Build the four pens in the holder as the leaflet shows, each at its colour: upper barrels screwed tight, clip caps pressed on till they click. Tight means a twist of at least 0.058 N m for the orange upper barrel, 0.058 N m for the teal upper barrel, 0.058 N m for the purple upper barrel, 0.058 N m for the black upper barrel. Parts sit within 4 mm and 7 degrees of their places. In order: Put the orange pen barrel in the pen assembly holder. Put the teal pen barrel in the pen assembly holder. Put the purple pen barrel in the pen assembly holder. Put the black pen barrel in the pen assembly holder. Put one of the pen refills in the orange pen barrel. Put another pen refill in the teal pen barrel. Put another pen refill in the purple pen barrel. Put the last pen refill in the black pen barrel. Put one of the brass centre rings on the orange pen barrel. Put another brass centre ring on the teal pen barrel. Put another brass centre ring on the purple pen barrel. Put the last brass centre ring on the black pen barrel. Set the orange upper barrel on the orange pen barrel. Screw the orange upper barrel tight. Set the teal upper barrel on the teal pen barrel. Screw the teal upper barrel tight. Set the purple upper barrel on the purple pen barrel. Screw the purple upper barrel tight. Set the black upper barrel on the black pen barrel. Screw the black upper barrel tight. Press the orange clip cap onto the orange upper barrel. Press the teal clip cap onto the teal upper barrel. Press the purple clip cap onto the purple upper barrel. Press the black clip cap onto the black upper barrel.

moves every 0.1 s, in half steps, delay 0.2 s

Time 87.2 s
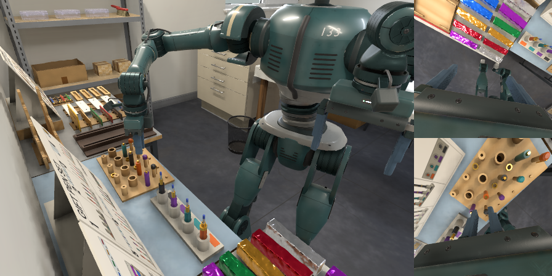C531 R450621432500600499503501600023e458551505 L567571348500600500420500560110e641524334

R479534529
R489530514
R497518506
R500510500
hold
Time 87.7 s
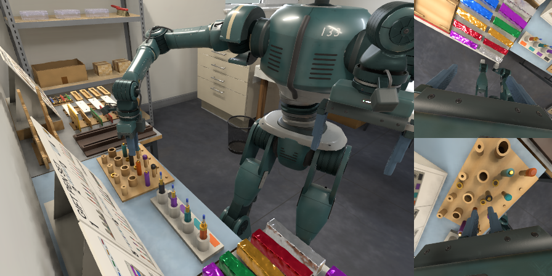C531 R444629439500600500508500600023e460550508 L567571348500600500420500560110e641524334

hold
hold
R500520500500504500500
R500540500500508500500
R500556500500508500500
R500558500
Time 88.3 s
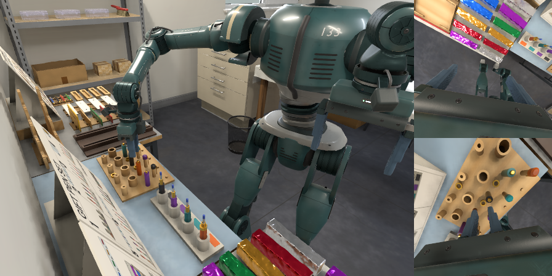C531 R444633439500600500510500599023e459552507 L567571348500600500420500560110e641524334

R502544500
R500526500
R500516500
R500512500
hold
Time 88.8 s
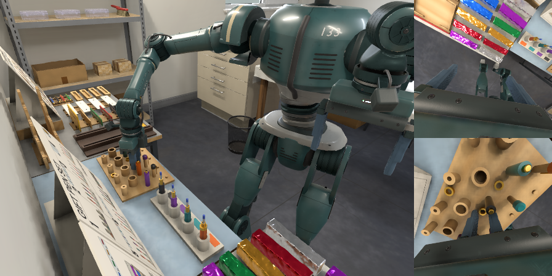C531 R444644439500600500513500599023e459556504 L567571348500600500420500560110e641524334

hold
R500500500500500500477
hold
hold
hold
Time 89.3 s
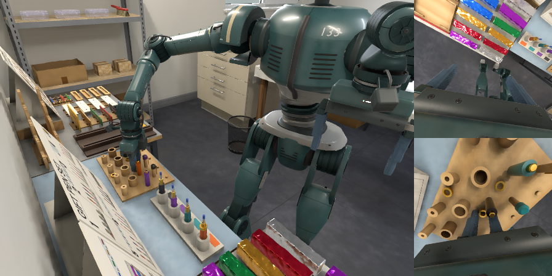C531 R444645439500600500513500599017e459557504 L567571348500600500420500560110e641524334

hold
hold
R500478500
R500454500
R500428500
R505412497
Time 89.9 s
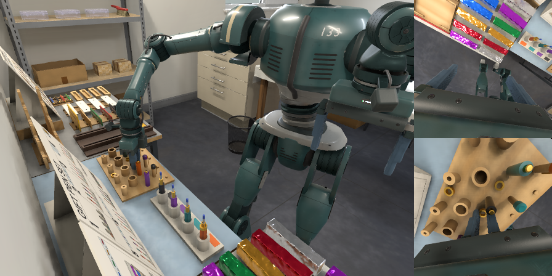C531 R444641439500600500513500599016e459555505 L567571348500600500420500560110e641524334

R518414477500494500500
R534428453500484500500
R548448433500476500500
R553466424500472498500e480516436
R558474416500470498500
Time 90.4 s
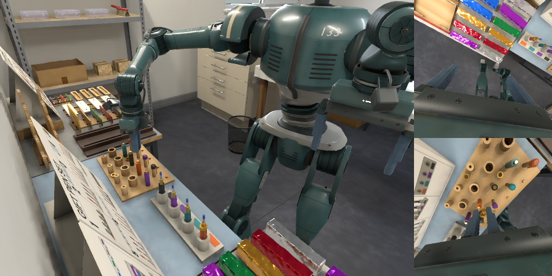C531 R451620430499600500502500600016e458552503 L567571348500600500420500560110e641524334

R558480416500470500500
R558486418500470500500
R558488418500470500500
R560488417500470500500
R561486415498470500500
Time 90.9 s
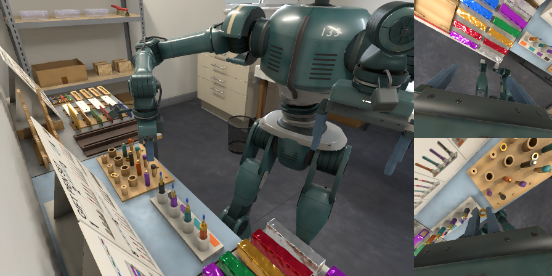C531 R467615408500600500474500597016e455558481 L567570348500600500420500560110e641524334

R558488416498470500500
R558490418500470500500
R558492418500472500500
R555496424500474502500
R547502435498480502500
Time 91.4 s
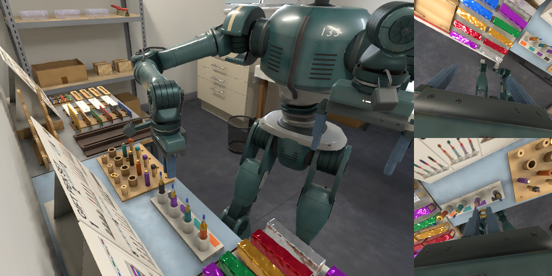C531 R484612385500600500448500585016e459561455 L567571348500600500420500560110e641524334

R537506447498488500500
R524514463
R513518480500498500500
R508516491
R502508498
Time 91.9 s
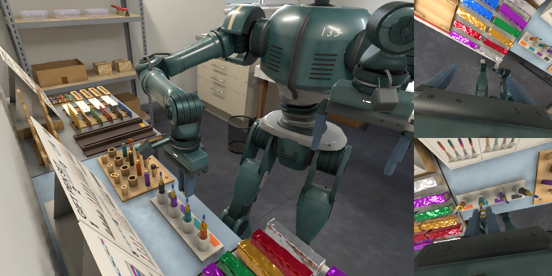C531 R493615373500600500439500579016e465562442 L567571348500600500420500560110e641524334

hold
hold
R500500500
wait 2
R500514500
R498526500
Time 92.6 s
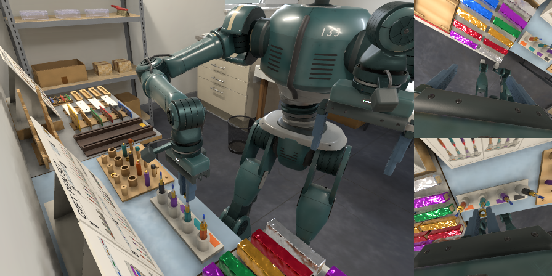C531 R493616372500600500439500579016e465562442 L567571348500600500420500560110e641524334

R498532500
R500532500
R500520500
R500506500
hold
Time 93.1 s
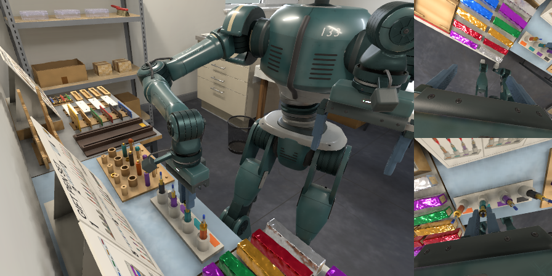C531 R493623372500600500439500579016e466565442 L567571348500600500420500560110e641524334

hold
R500506500
R500512500
R500510500
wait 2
R500508500
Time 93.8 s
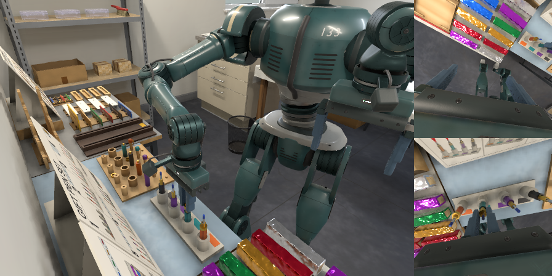C531 R493625372500600500439500579016e466566442 L567571348500600500420500560110e641524334

R500516500
R500516500
R500512500
hold
hold
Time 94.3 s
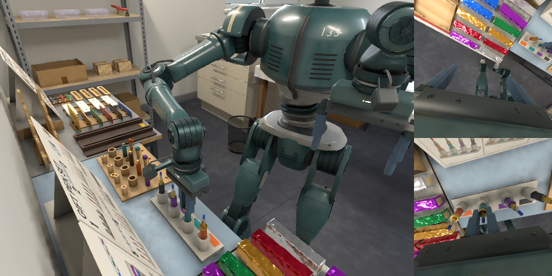C531 R493627372500600500439500579016e467567442 L567571348500600500420500560110e641524334

hold
R500500500500500500514
R500500500500500500510
hold
hold
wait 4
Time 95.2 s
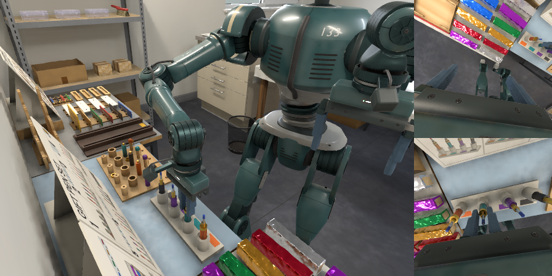C531 R493628372500600500439500579026e467567442 L567571348500600500420500560110e641524334

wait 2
R500478500
R500452500500500500497
R495424503500500500507
R488412510500502500500
R464432533500514500500
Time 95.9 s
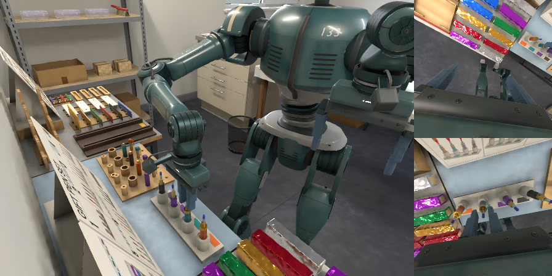C531 R492618372500600500439500579023e465563442 L567571348500600500420500560110e641524334

R439466553500528498500
R424492564500534498500
R424508566502536500500
R426516567502536500500
R426520567500536500500
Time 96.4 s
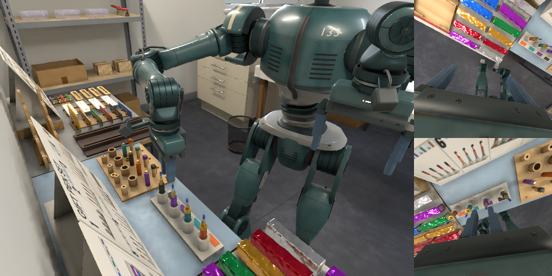C531 R476609386500600500460500592023e457559458 L567571348500600500420500560110e641524334

R424524566500536500500
R424524566500536500500
R424522564500536500500
R424522564500536500500
R426524565500536500500
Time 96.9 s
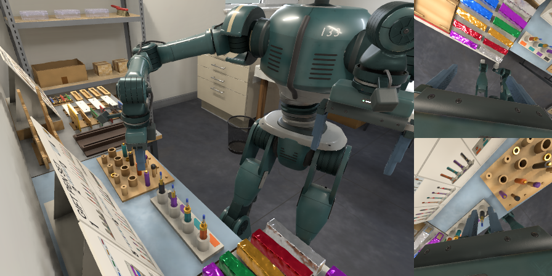C531 R456615404500600500493500600023e455558479 L567571348500600500420500560110e641524334

R426526567500536500500
R427526563500534500500
R431528560500534500500
R441530553500526500500
R452530543500516502500
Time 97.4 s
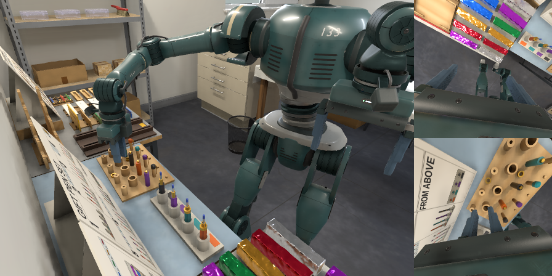C531 R436622421500600500527500596023e456556492 L567571348500600500420500560110e641524334

R469528527502508502500
R483526515
R493518505
R498510502
hold
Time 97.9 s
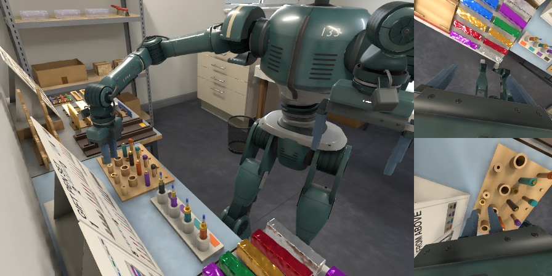C531 R428629428500600500534500594023e456557495 L567571348500600500420500560110e641524334

hold
hold
R500520498
R498540498
R500556498
R500558500
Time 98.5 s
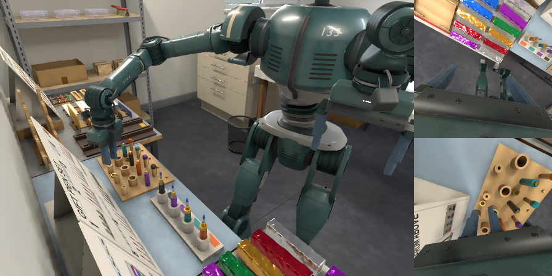C531 R428633427499600500534500594023e457559493 L567571348500600500420500560110e641524334

R500544500
R500526500
R500516500
R500510500
R500506500
